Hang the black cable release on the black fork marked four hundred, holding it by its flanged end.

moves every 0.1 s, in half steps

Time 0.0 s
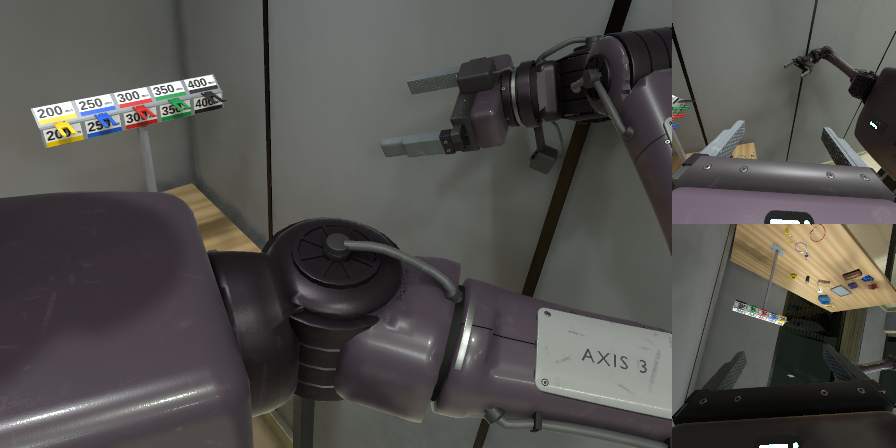C534 R520567408417537541468529410110e574570305 L389566380595518527528498404110e323580286

R499498496 L499498496
B503503500
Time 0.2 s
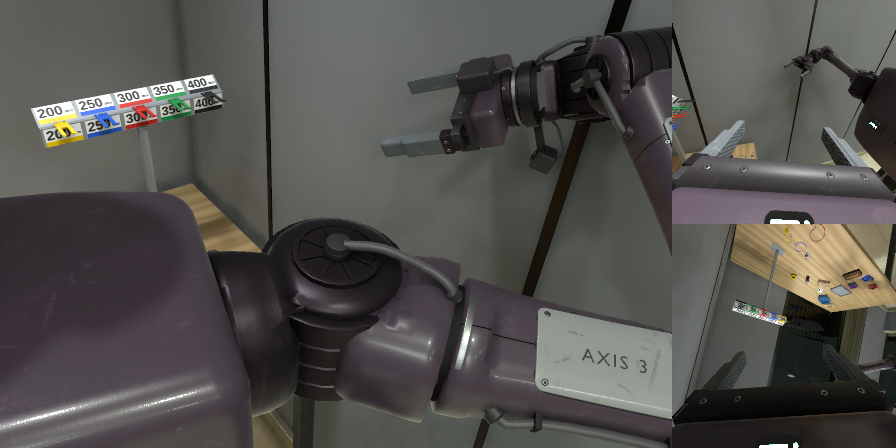C534 R520567408417537541468529410110e574570305 L389565380595518527528498404110e323580286

B511510500
B522519500
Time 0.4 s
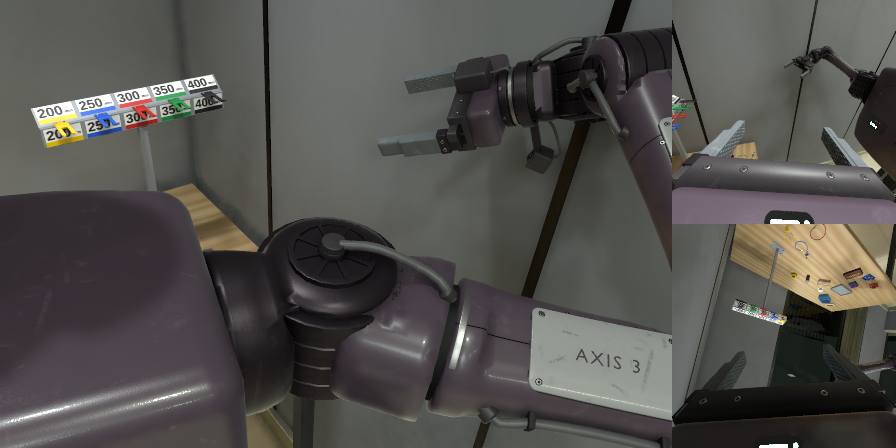C534 R518567409417537541468529410110e571570306 L387565381595518527528498404110e320580287

L488504502 B533527500
B540533500
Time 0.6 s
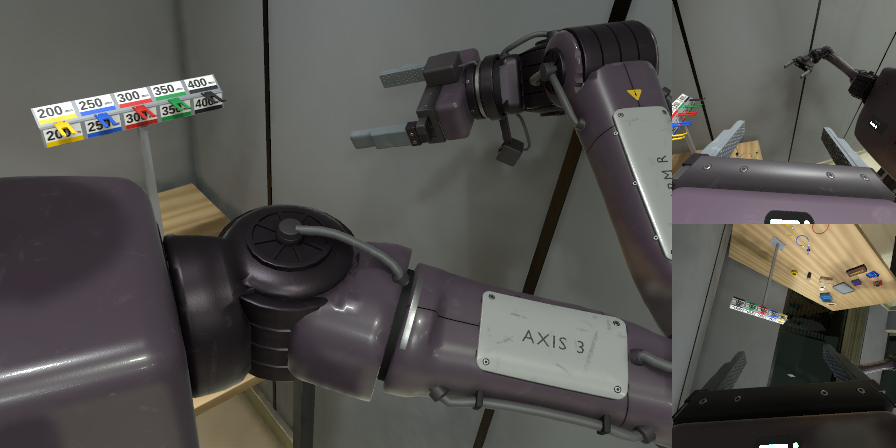C534 R508567414417537541468529410110e564570310 L377565386595518527528498404110e312580291

B544537500
B544538500
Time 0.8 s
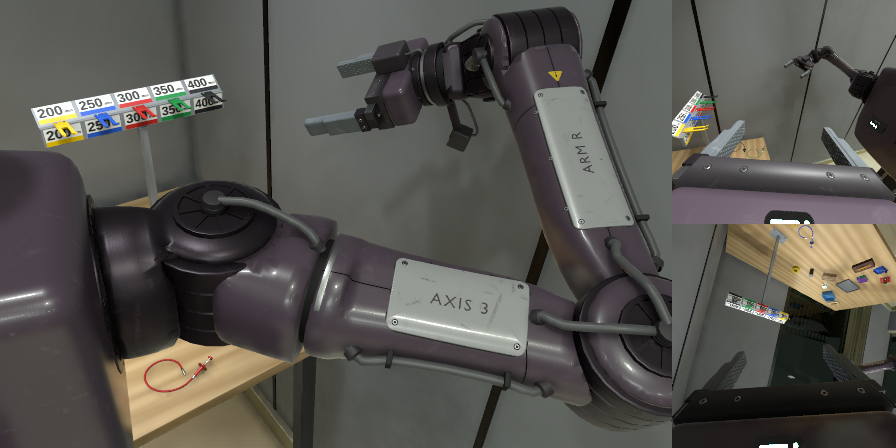C534 R495567421417538541469529410110e553570316 L363566394595517527528497404110e301580297

B542536500
B536531500
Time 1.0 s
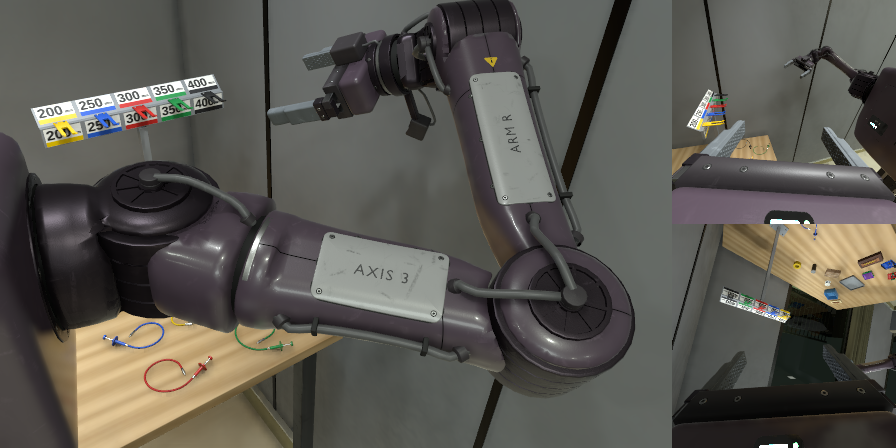C534 R486567426417538541469529409110e541570322 L355566398595517527528497404110e290580303

B529524500
B519516500
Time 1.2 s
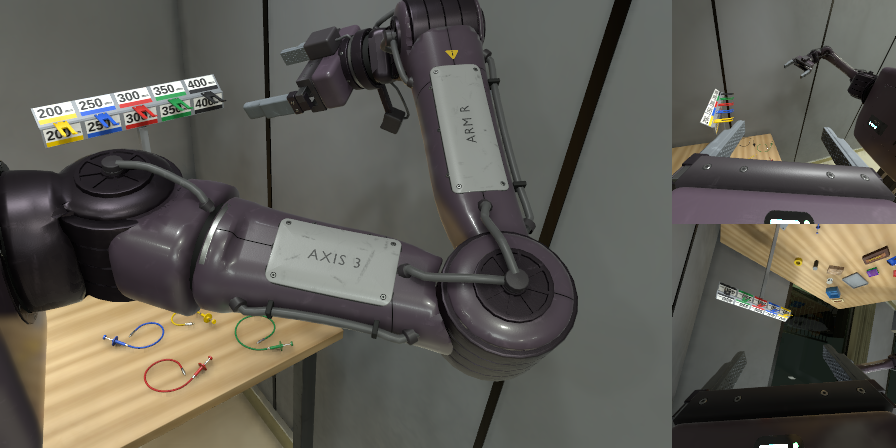C534 R478567430417538541469529410110e533570326 L347566402595517527528497404110e282580306

B508507500
hold
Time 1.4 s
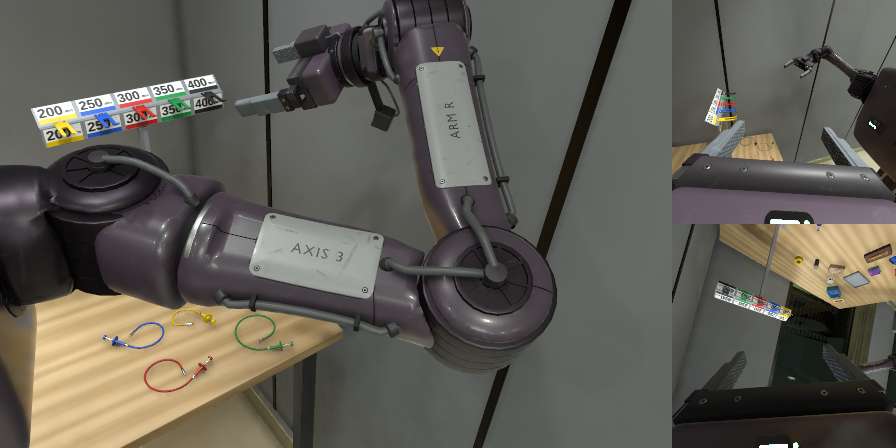C534 R475567431417538541469529410110e530570327 L344566403595517527528497404110e279580308

hold
hold
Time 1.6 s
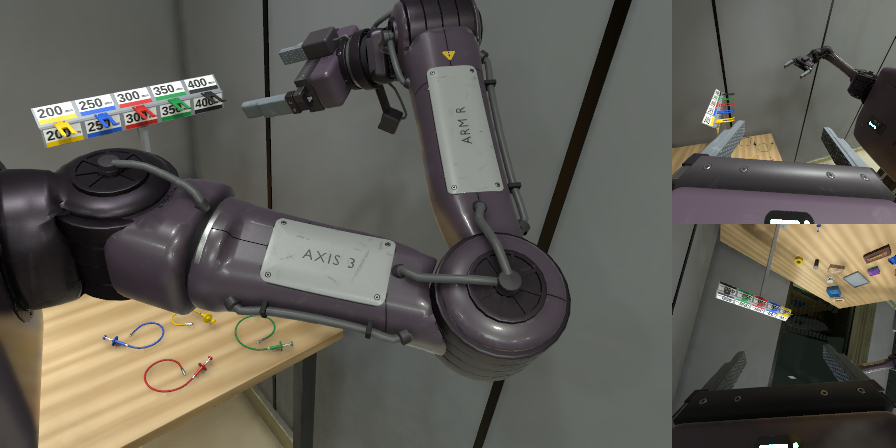C534 R478567430417537541468529410110e531570327 L347565402595518527528498404110e280580308

hold
R491500505
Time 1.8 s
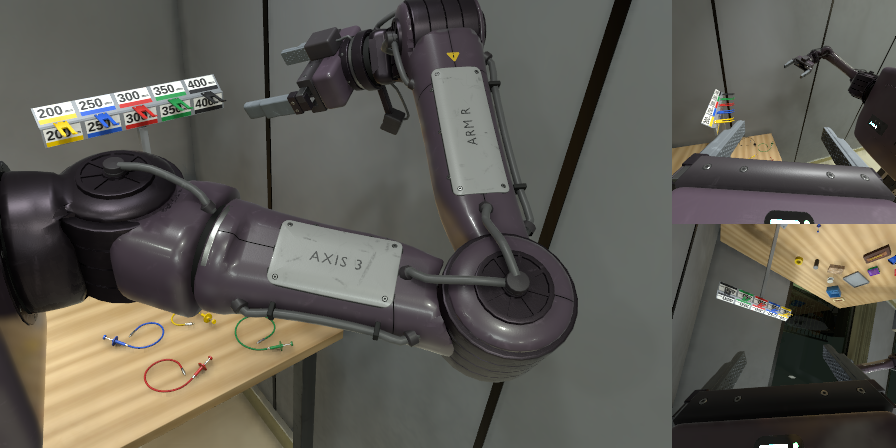C534 R478567430417537541468529410110e531570327 L347565402595518527528498404110e280580308

hold
hold
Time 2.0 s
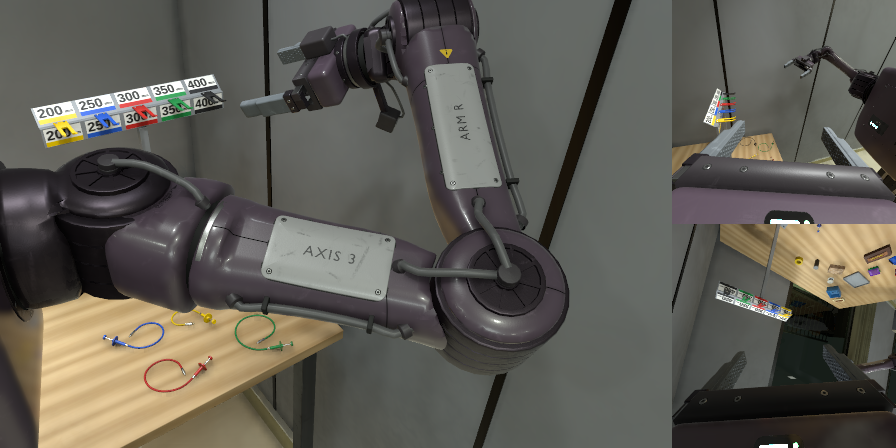C534 R477567431417538541469529409110e531569328 L346566403595517527528497404110e280580308

hold
hold
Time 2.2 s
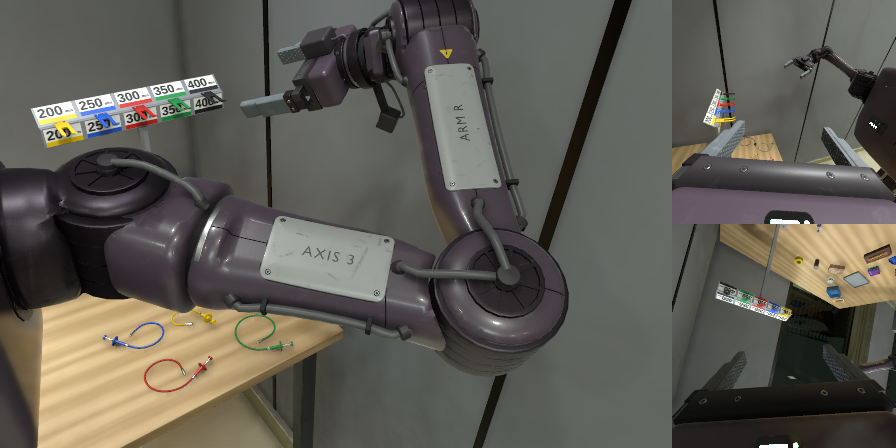C534 R477567431417537541469529410110e531570327 L346566403595518527528498404110e280580308

R491518510498510501460
R478542529495522504460
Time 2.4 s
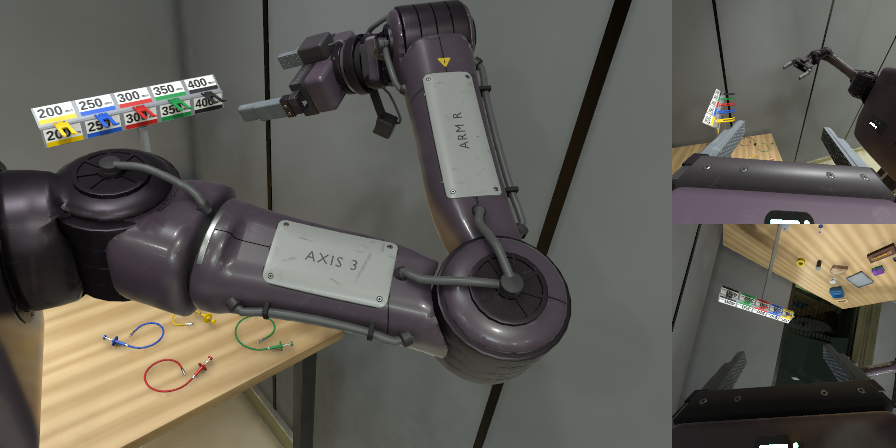C534 R476570433419537545464527411110e531571327 L346566402595518527528498404110e280580308

R471560539493532504460
R468574543493536504500
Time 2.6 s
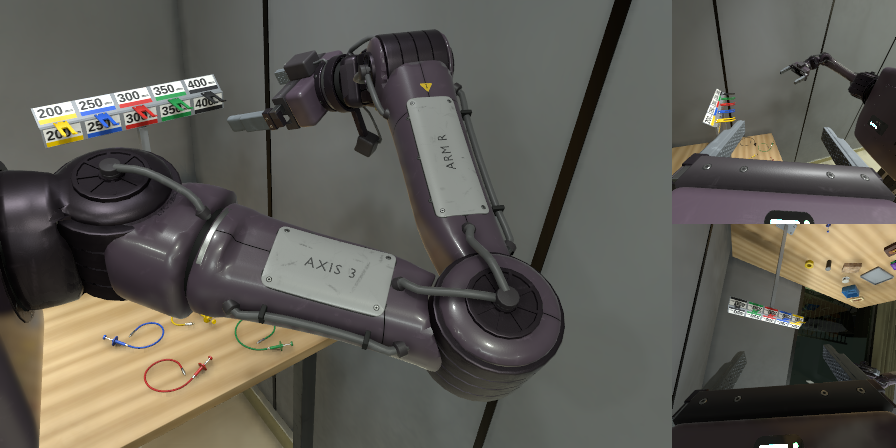C534 R474575436423538551455525414110e530574326 L346566403595518527528498404110e280580308

R467580541493538504500e496524493
R471582539493538504460e496524501
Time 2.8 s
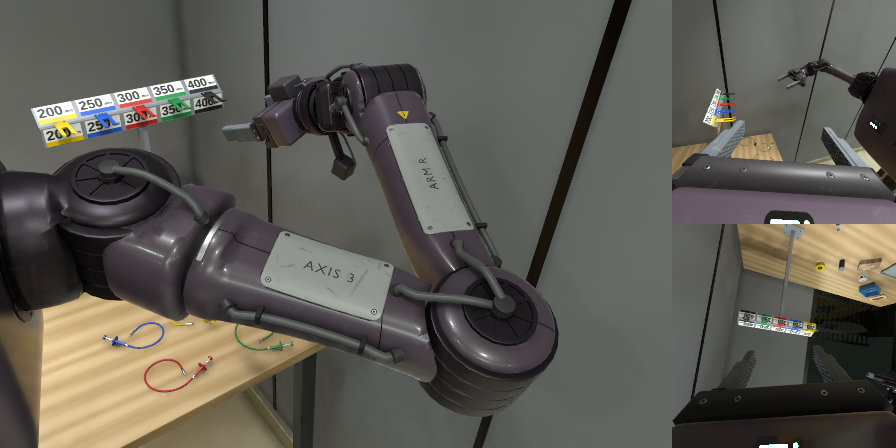C534 R469587443432538562440521422075e530576325 L346566403595518527528498404110e280580308

R473584539493538504468
R473588539491538505500
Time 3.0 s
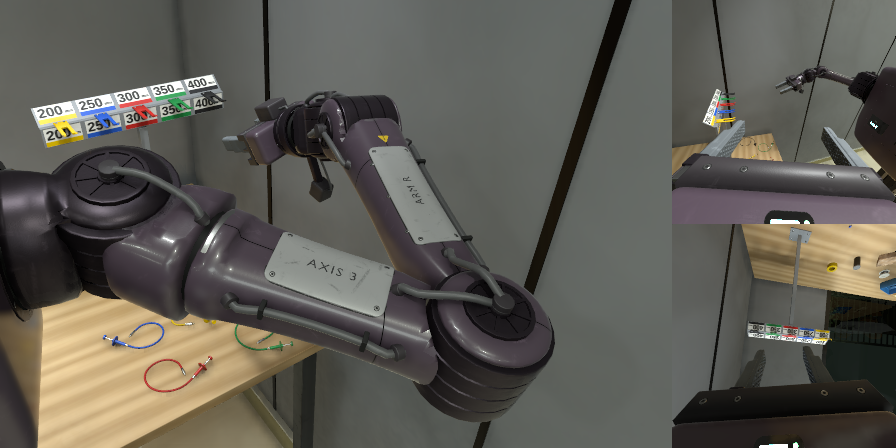C534 R466596447440539570430517431050e529578326 L346566403595518527528498404110e280580308

R474590536491538505500
R476588536493538504500e508506542
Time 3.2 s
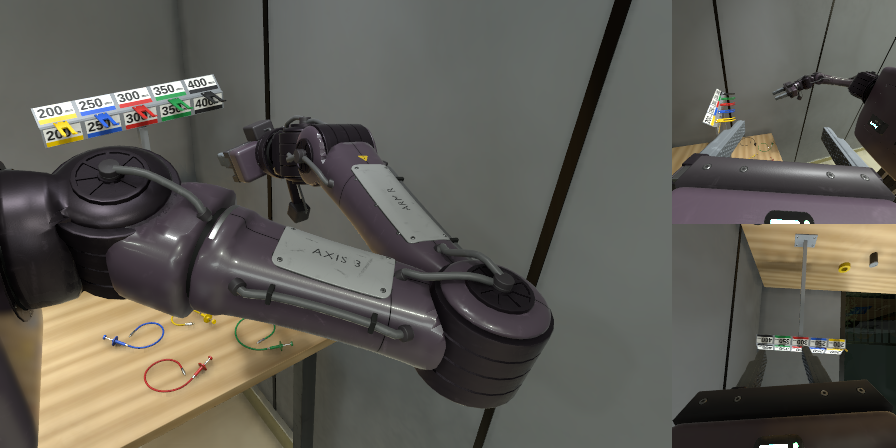C534 R463606452450540577420513441050e530578329 L346566403595518527528498404110e280580308

R479588532493538504500e508506554
R479590531493538504500
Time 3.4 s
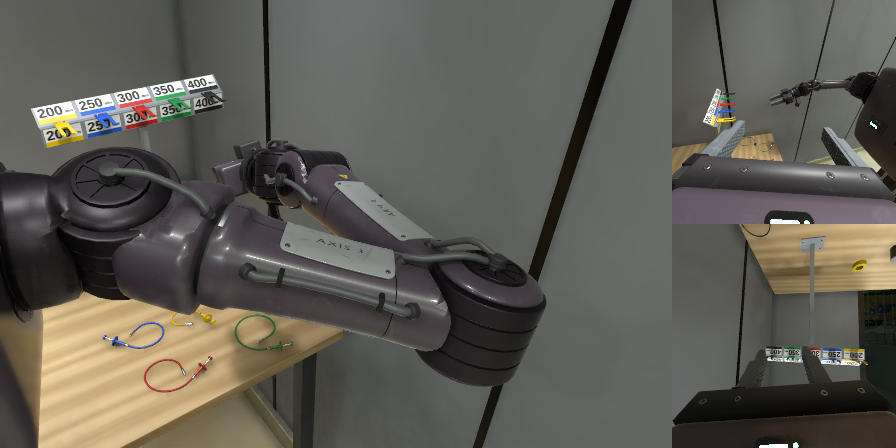C534 R461616456460542582413510452050e531579334 L346566403595518527528498404110e280580308

R481592530491540505500e507470607
R485594530491540503500e500452637
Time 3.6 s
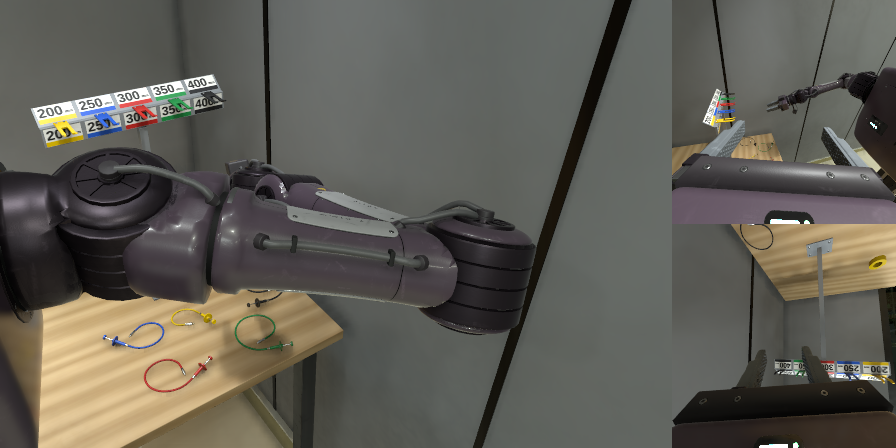C534 R458626459472544585406507466050e532576345 L346566403595518527528498404110e280580308

R486594528492538503500e482452658
R486594526493538504500e460468662
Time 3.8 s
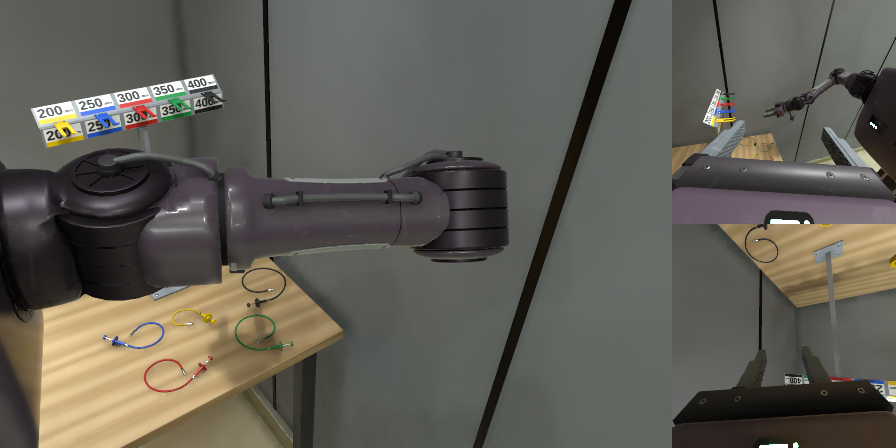C534 R457637463484546587402505479050e531570361 L346566403595518527528498404110e280580308

R486594526493538504500e440494652
R488594525493538504500e430518630
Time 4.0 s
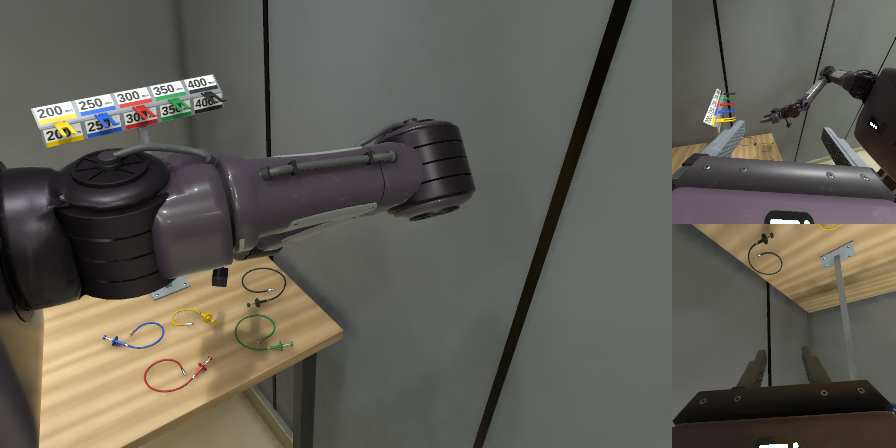C534 R456644465493548587401503490050e525569378 L346566403595518527528498404110e280580308

R486596522491538505500e428534605
R488598519491538505500
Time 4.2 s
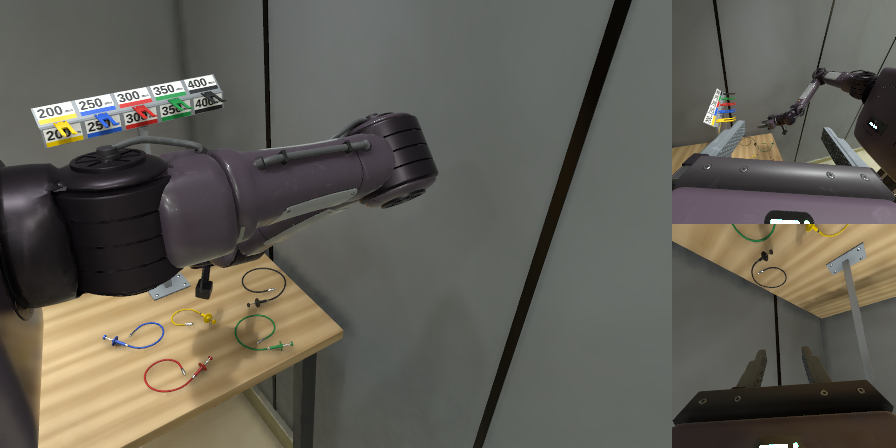C534 R454658469507552585400501508050e517573389 L346566403595518527528498404110e280580308

R491594522493536504500
R494592521491536505500
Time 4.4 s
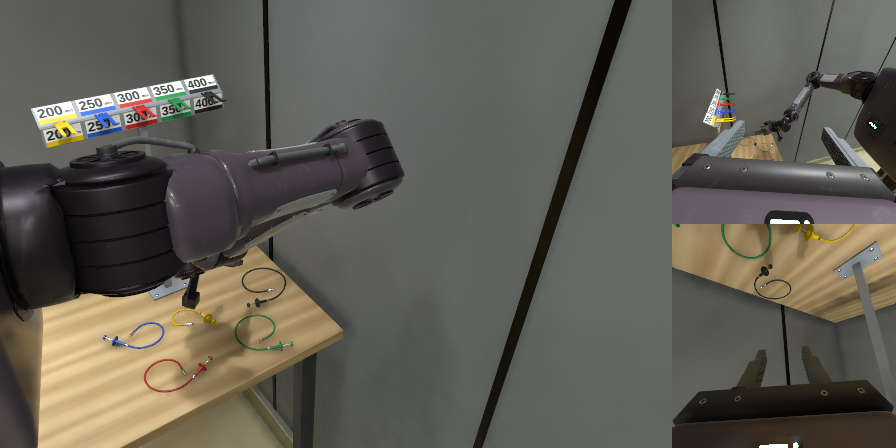C534 R453669472517554582402500521050e509579397 L346566403595518527528498404110e280580308

R498588518491538505500
R501584515491538505500
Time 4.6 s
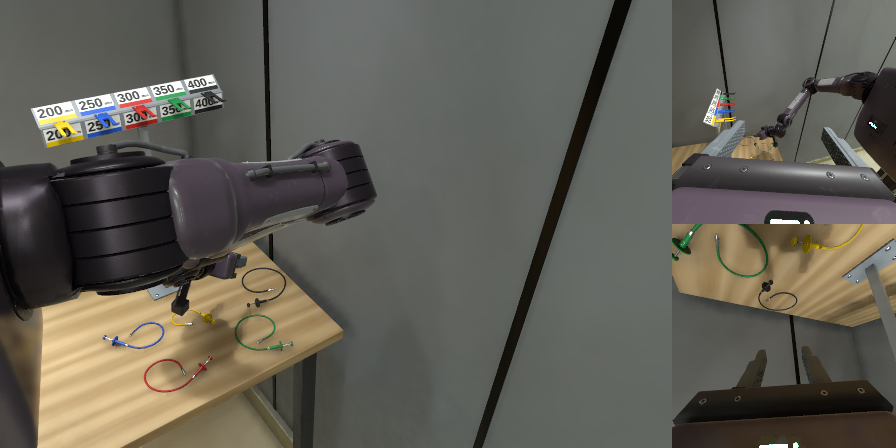C534 R453679474528557577406499535050e502587400 L346566403595518527528498404110e280580308

R504578511491536505500
R507572508491536505500
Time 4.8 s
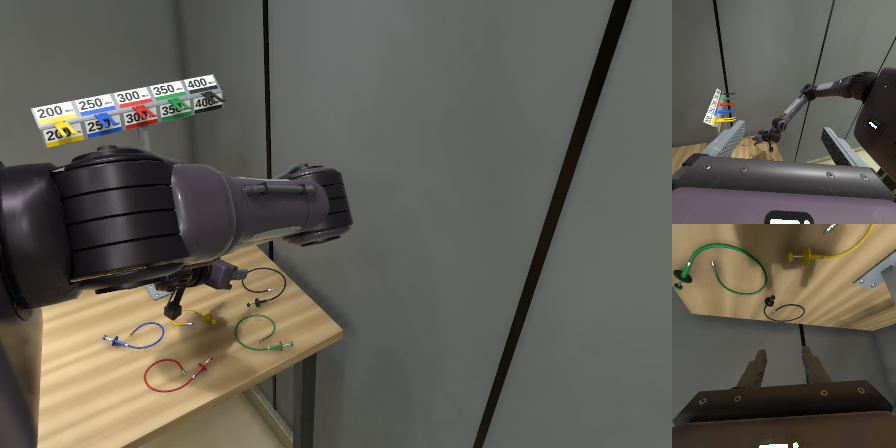C534 R453687476537560571412498548050e496597401 L346566403595518527528498404110e280580308

R509562508491538505500
R510556505491538505500
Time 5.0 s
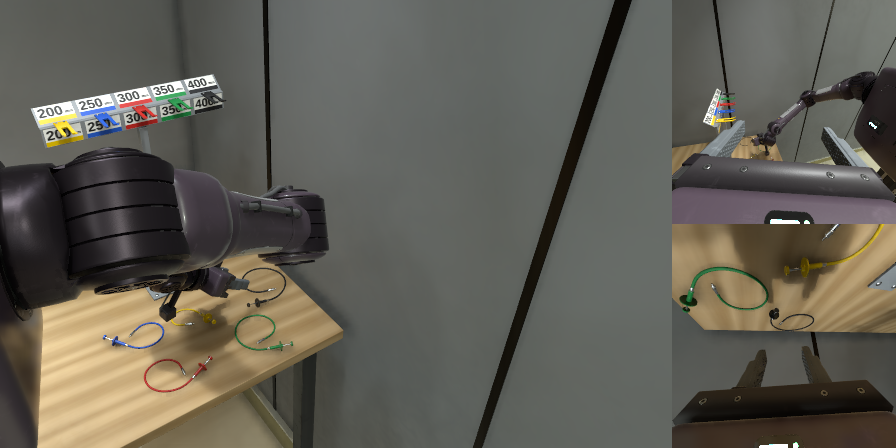C534 R454694477546563562420499561050e489605400 L346566403595518527528498404110e280580308

R510548503491536505500
R510540503493534504500
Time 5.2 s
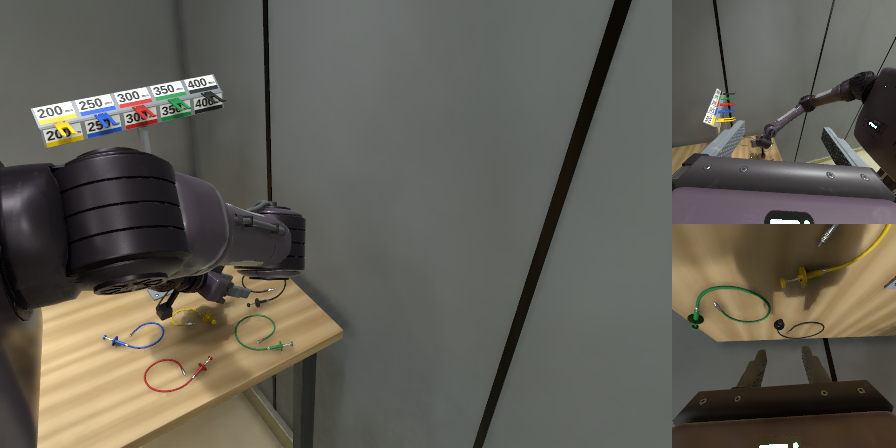C534 R455700477553566553430499571050e482611399 L346566403595518527528498404110e280580308

R511532501495528504500
R510522499495520504500
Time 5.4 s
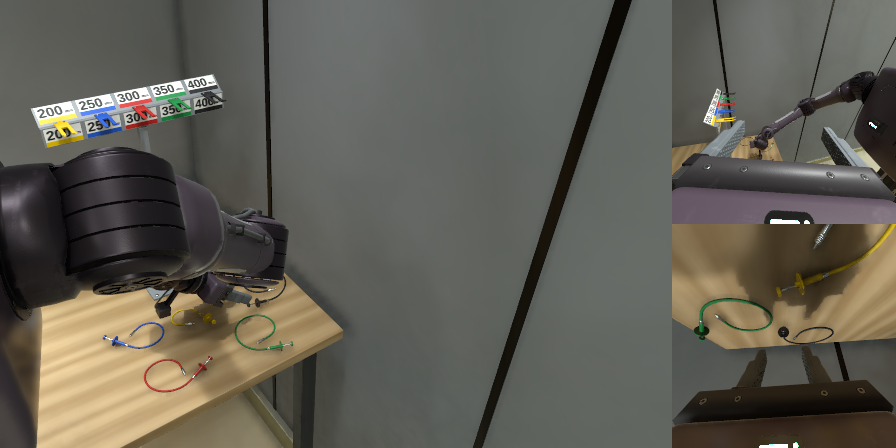C534 R457703477557567546437500578050e476614398 L346566403595518527528498404110e280580308

R506510498499510503500
hold
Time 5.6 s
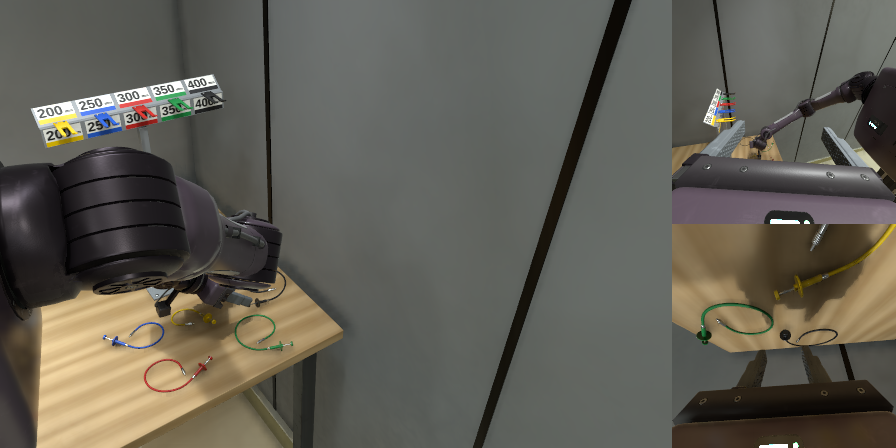C534 R457704477558568545439500579050e473615398 L346566403595518527528498404110e280580308

R502498499500500500500
hold
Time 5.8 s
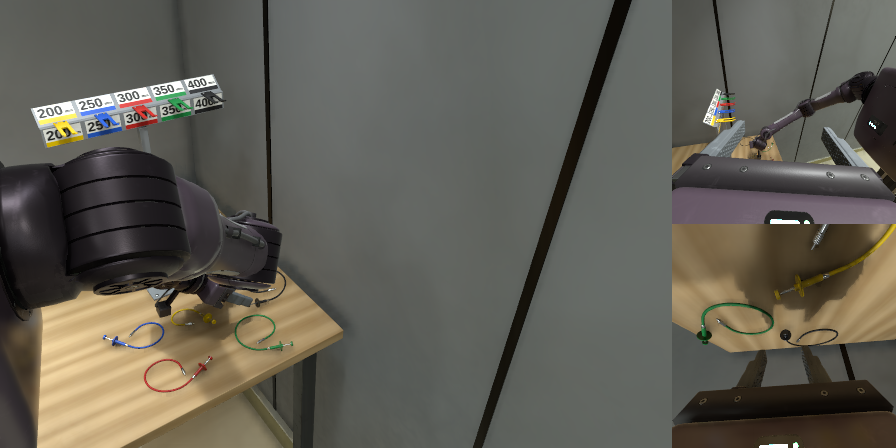C534 R457704477558568544439500579050e473615398 L346566403595518527528498404110e280580308

hold
hold
hold
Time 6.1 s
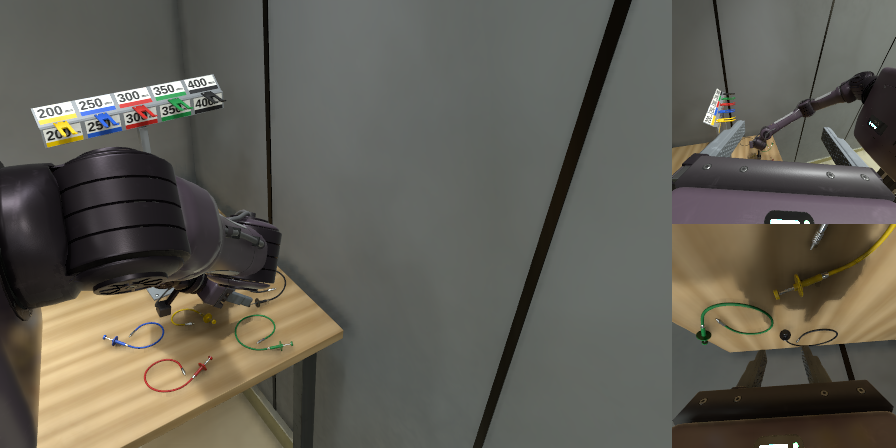C534 R457704477558568544439500579050e473615398 L346566403595518527528498404110e280580308

R501496497
hold
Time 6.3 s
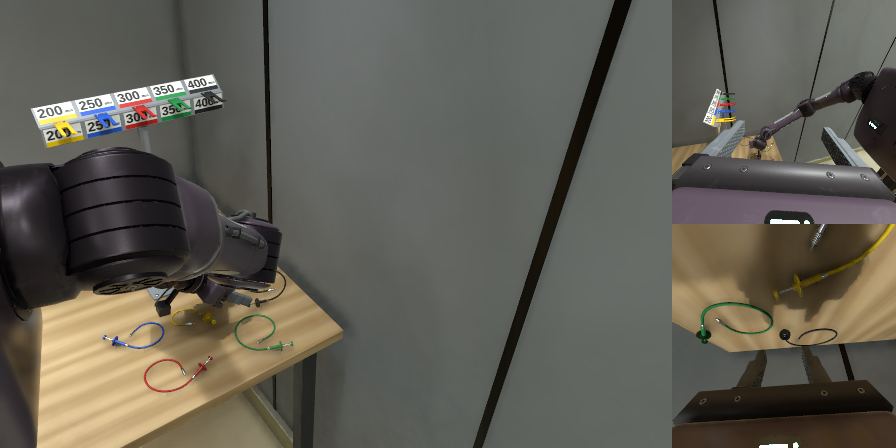C534 R457704477558568544439500579050e473615398 L346566403595518527528498404110e280580308

R501496497
hold
R501498497
hold
